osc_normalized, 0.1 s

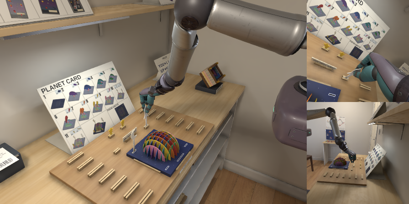R 653 -63 116, 10 0 -99, 99 -12 10, 0, tips 15 40 125, 16 53 126, 7 44 70, -10 41 62, -21 39 57. Base. Camera 151 656 632, 48 -74 -48, -84 -55 1

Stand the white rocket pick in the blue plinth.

[-0.001, 0.000, 0.036, 0.000, 0.000, 0.000, 1.00, 0.000, 0.000, 0.000, 0.000, 0.000, 0.000, 0.000, 0.000, -0.009, 0.000, -0.001, -0.008, -0.003, 0.000, -0.010, 0.000, 0.000, 0.000]
